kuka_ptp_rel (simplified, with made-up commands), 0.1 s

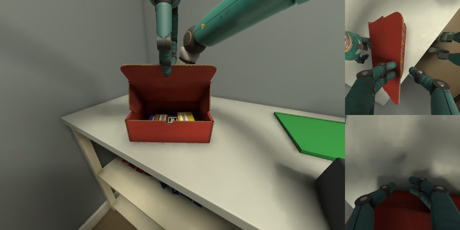R joints 99 21 -105 42 -57 46 -52, 661 7 886, 28 32 -91, -4 -94 -34, 27, tips 0 -22 146, 12 21 147, -12 22 146. L joints 129 39 -107 96 -64 64 -109, 456 11 1045, 14 0 -99, -99 2 -14, 27, tips 0 22 146, 12 -21 147, -12 -22 146. Torso joints 482. Base. Head 0 28. Camera 199 0 1065, 88 0 -47, 0 -100 0

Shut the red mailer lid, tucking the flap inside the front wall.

R: PTP_REL {A1 0.68, A2 0.44, A3 -1.09, A4 1.68, A5 0.33, A6 -0.92, A7 1.03}
L: PTP_REL {A1 0.06, A2 0.08, A3 0.00, A4 0.08, A5 -0.01, A6 0.00, A7 0.02}
L: GRIP(26.6)
